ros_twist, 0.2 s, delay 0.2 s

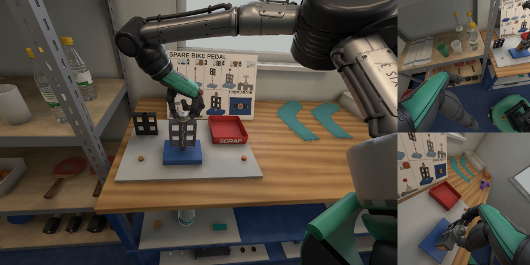R 516 -210 1027, 0 1 -100, -25 -97 -1, 32, tips 15 23 125, 24 70 126, 7 70 125, -10 41 66, -21 39 59. L 401 346 1209, -31 -28 -91, -95 13 29, 96, tips 15 12 123, 21 -106 124, 4 -106 125, -13 -107 122, -28 -104 102. Base. Head -28 32. Camera 143 -42 1288, 67 -40 -63, -47 -88 7

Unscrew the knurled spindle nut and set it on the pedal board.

right_twist: {linear: {x: -0.004, y: 0.001, z: 0.002}, angular: {x: -0.01, y: 0.00, z: -0.03}}
right_gripper: {position: 0.032}
right_thumb: {thumb_x: 0.000, thumb_y: 0.000, thumb_z: 0.000}
right_index: {index_x: 0.000, index_y: 0.000, index_z: 0.000}
right_middle: {middle_x: 0.000, middle_y: 0.000, middle_z: 0.000}
right_ring: {ring_x: 0.000, ring_y: 0.000, ring_z: 0.000}
right_little: {little_x: 0.000, little_y: 0.000, little_z: 0.000}
left_twist: {linear: {x: 0.000, y: 0.000, z: 0.000}, angular: {x: 0.00, y: 0.00, z: 0.00}}
left_gripper: {position: 0.096}
left_thumb: {thumb_x: 0.000, thumb_y: 0.000, thumb_z: 0.000}
left_index: {index_x: 0.000, index_y: 0.000, index_z: 0.000}
left_middle: {middle_x: 0.000, middle_y: 0.000, middle_z: 0.000}
left_ring: {ring_x: 0.000, ring_y: 0.000, ring_z: 0.000}
left_little: {little_x: 0.000, little_y: 0.000, little_z: 0.000}
cmd_vel: {linear: {x: 0.000, y: 0.000}, angular: {z: 0.00}}
head: {pan: 0.00, tilt: 0.00}
